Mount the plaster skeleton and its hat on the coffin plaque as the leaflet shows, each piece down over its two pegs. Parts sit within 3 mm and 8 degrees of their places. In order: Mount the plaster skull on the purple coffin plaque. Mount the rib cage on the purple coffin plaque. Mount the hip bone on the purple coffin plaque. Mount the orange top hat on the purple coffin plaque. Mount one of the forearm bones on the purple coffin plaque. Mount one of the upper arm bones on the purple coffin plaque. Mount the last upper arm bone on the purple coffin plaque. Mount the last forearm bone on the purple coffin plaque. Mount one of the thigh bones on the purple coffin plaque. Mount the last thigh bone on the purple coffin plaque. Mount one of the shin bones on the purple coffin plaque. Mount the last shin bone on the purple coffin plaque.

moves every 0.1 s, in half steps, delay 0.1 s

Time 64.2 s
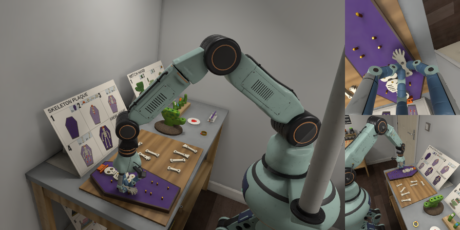C528 R472656401500600500402500480007t500489645i516509646m495500645e534534412

R499506501494498506500
R500506500
R500508500497498500500
R500508500
R500506500
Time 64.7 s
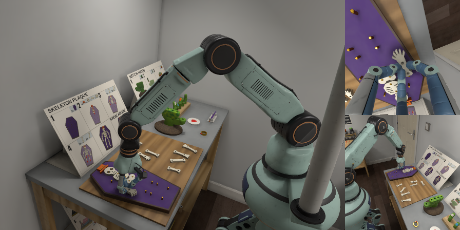C528 R472658401498600496403497478007t500489645i516509646m495500645e533534413

R500506500
R500508500
R500508500
R500508500
R500508500
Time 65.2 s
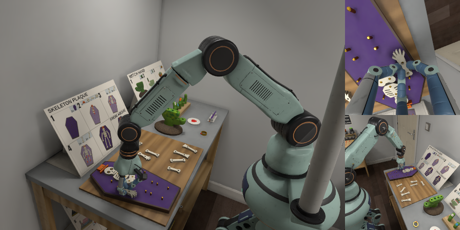C528 R472660401498600496403497477007t500489645i516509646m495500645e533535413

R500506500
hold
R500502500
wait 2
R500500500t500504498i489494494m508498495
R501500501t500497500i495498497m499504499
R501498501t500489502i502502500m488510502
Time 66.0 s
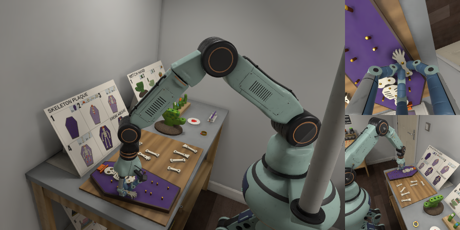C528 R472661401498600496403497477007t500489645i516508646m495500645e532536413

R501498501t500487502i505503500m485511502
Rt500489502i505503501m485511503
Rm490507501
Rt500496500i501501500m497502500
Rt500497500
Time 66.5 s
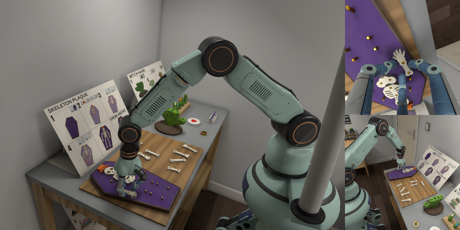C528 R472661401498600496403497477032t500476646i521512647m479512647e532536413

R500500500
R500492500i499499500
R501484501t500505499i494496498m506497498
R507472504500500506500t500509497i489494495m510494496
R516462512499500510500t500502500i500501500m501500500
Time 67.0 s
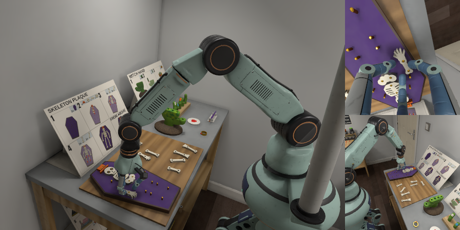C528 R472659401497600496403496477028t500477646i518510646m481511645e533534413

R538456533500502514500t500500501i500500501m501500500
R559458554503502517500t500497502i506503503m496503503
R581468572503502517500m497501502
R597480584505502513500
R601500591507502504500
